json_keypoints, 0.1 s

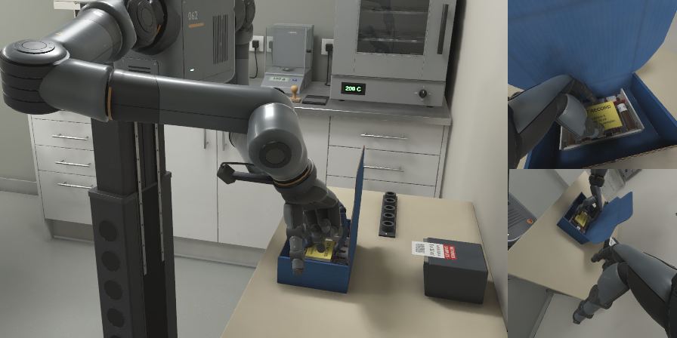R 515 -343 192, 26 -15 -95, 5 99 -14, 71, tips 17 -13 122, 29 105 124, 6 44 75, -13 40 67. L 432 -30 46, 9 -41 -91, -94 -32 6, 27, tips 17 -16 124, 26 -76 125, 6 -43 75, -13 -40 66. Base. Camera 757 -1067 613, -41 85 -35, 90 44 1
{"right": {"points": [483.2, -325.1, 306.5, 512.4, -388.3, 198.7, 517.2, -298.6, 185.6], "thumb": [16.8, -12.9, 121.9], "index": [29.0, 104.9, 123.5], "middle": [5.6, 43.9, 74.7], "ring": [-13.1, 40.1, 66.5]}, "left": {"points": [421.7, 18.9, 155.0, 409.5, -38.0, 47.4, 454.3, -22.6, 44.7], "thumb": [16.7, -16.0, 123.5], "index": [26.2, -76.5, 125.0], "middle": [5.6, -43.4, 74.7], "ring": [-13.1, -40.4, 66.3]}, "base": [0.0, 0.0, 0.000]}

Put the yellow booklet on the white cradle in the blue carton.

{"right": {"points": [471.0, -317.0, 299.1, 514.7, -358.9, 186.0, 501.7, -269.4, 184.0], "thumb": [16.8, -12.7, 121.9], "index": [29.1, 104.9, 123.5], "middle": [5.6, 43.9, 74.6], "ring": [-13.0, 40.2, 66.4]}, "left": {"points": [421.7, 18.7, 154.2, 409.3, -38.1, 46.5, 454.8, -22.6, 43.8], "thumb": [15.9, -15.7, 123.6], "index": [26.1, -76.2, 124.8], "middle": [5.6, -43.4, 74.9], "ring": [-13.4, -39.7, 65.8]}}
